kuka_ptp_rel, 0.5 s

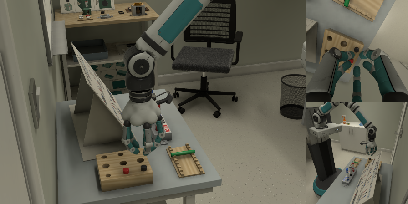R joints -18 50 86 0 44 -61, 636 190 119, 0 0 -100, 19 98 0, 30, tips 0 -23 146, 22 -7 146, 14 18 146, -14 18 146, -22 -7 147. Torso joints 774. Base. Camera 490 1110 714, 11 -89 -44, -99 -11 -3

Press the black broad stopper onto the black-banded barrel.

PTP_REL {A1 0.14, A2 3.17, A3 -1.14, A4 -0.04, A5 -1.94, A6 -0.62}
GRIP(30.1)
